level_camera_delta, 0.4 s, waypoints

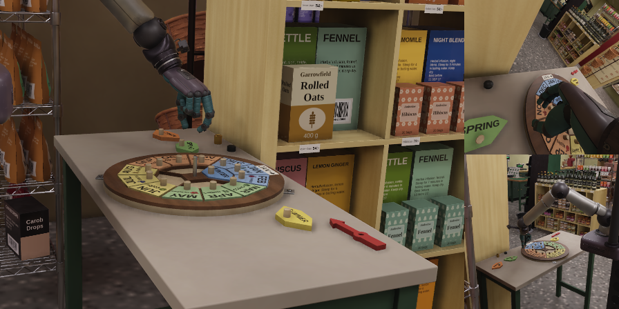R -73 348 1541, 2 100 0, 87 -2 -49, 32, tips 15 23 124, 24 70 125, 6 70 125, -10 41 65, -22 39 59. Base. Camera 437, 1 26 97, 100 -5 0

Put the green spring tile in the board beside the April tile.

R469528599500514502501t500499500i500501500m500500500r500500500l501500501 B500500500
